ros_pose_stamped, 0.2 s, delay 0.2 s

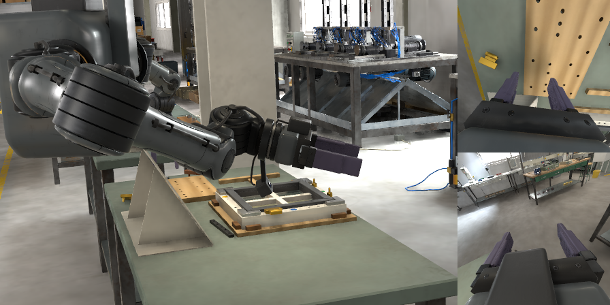R 536 -201 330, 97 0 -26, 0 -100 0, 94. L -37 801 105, 0 -3 -100, 95 30 -1, 60. Base. Camera 508 -1308 575, -15 97 -20, 99 14 -6
right_pose: {position: {x: 0.5360, y: -0.2014, z: 0.3302}, orientation: {x: 0.793, y: -0.001, z: 0.609, w: 0.001}}
right_gripper: {position: 0.0940}
left_pose: {position: {x: -0.0366, y: 0.8015, z: 0.1046}, orientation: {x: 0.593, y: 0.805, z: -0.013, w: 0.008}}
left_gripper: {position: 0.0604}
base: {forward: 0.0000, left: 0.0000, turn_left: 0.000}

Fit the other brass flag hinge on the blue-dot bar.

right_pose: {position: {x: 0.5360, y: -0.2015, z: 0.3301}, orientation: {x: 0.793, y: -0.001, z: 0.609, w: 0.001}}
left_pose: {position: {x: -0.1237, y: 0.7719, z: 0.0825}, orientation: {x: 0.682, y: 0.731, z: -0.013, w: 0.010}}
base: {forward: 0.0001, left: 0.0001, turn_left: 0.000}
